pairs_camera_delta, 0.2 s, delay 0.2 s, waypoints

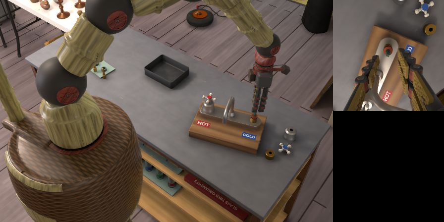R 349 -30 1420, 5 69 72, 3 72 -69, 38. Base. Camera 1178, -4 -69 -72

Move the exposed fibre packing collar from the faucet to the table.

position x=+1 y=+10 z=+11 rotation rx=-0.1 ry=+0.2 rz=+0.2 | base forward=+0 left=-1 turn_left=+0.0
